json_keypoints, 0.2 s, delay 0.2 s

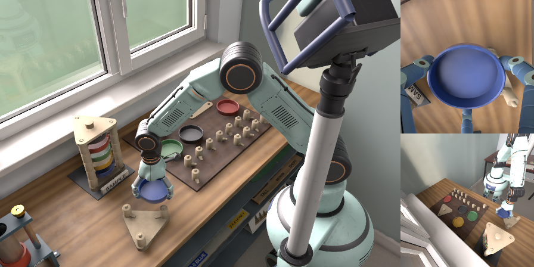R 419 296 114, 1 -1 -100, -66 75 -2, 102, tips 0 -60 147, 50 29 147, -51 29 147. Base. Camera -195 761 1041, 50 -56 -66, -74 -67 2
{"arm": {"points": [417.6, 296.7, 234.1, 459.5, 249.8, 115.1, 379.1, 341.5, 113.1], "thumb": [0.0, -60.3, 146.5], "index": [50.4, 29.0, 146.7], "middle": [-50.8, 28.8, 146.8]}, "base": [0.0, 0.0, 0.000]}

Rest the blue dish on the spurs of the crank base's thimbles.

{"arm": {"points": [392.2, 369.2, 226.4, 429.1, 328.8, 107.0, 358.3, 409.1, 105.9], "thumb": [0.0, -51.1, 146.7], "index": [37.3, 21.9, 146.6], "middle": [-37.7, 21.6, 146.7]}, "base": [-0.1, 0.1, 0.000]}
